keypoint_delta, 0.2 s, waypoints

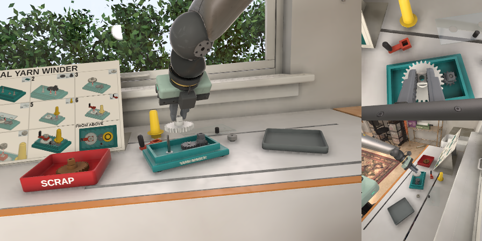R -17 125 562, -18 74 64, 96 0 27, 15. Camera 242, -2 24 97, 100 9 0

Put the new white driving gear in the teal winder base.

R479504498505501499476501494
